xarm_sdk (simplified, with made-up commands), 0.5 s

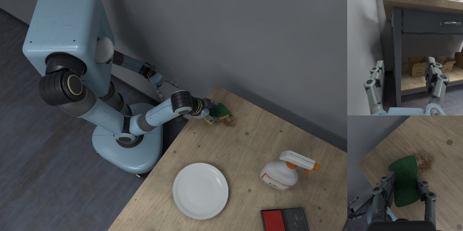R 524 -195 920, 54 21 -82, 26 -96 -8, 43. L 317 60 679, 66 -75 6, -75 -66 -1, 86. Camera 443 -689 1903, -8 44 -89, 100 0 -9
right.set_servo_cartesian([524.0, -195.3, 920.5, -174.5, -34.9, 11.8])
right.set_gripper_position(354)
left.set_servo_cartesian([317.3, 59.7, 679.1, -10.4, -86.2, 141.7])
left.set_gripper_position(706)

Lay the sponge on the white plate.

right.set_servo_cartesian([566.4, -214.4, 918.4, -174.3, -34.7, 11.8])
right.set_gripper_position(334)
left.set_servo_cartesian([318.0, 59.1, 678.8, -10.0, -86.3, 141.3])
